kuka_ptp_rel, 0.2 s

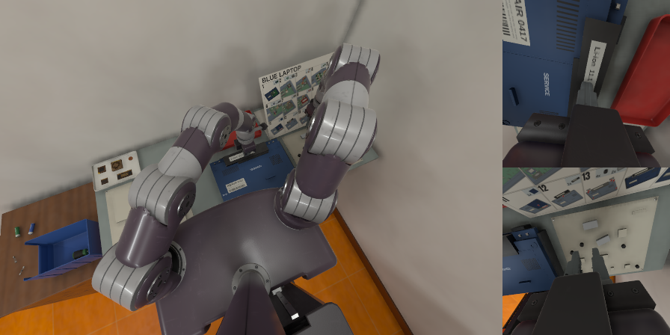R joints 43 28 53 63 0 36 -43, 372 -478 145, 0 0 -100, 0 -100 0, 24. L joints -47 66 14 65 0 36 137, 393 -174 71, -1 0 -100, 100 0 -1, 0. Torso joints 817. Base. Camera -4 -26 865, 37 -16 -91, -40 -92 0

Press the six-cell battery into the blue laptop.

R: PTP_REL {A1 0.11, A2 -0.08, A3 0.23, A4 0.22, A5 0.02, A6 -0.36, A7 1.37}
R: GRIP(38.6)
L: PTP_REL {A1 0.96, A2 -4.51, A3 2.11, A4 4.87, A5 0.09, A6 -2.43, A7 -1.10}
L: GRIP(40.0)
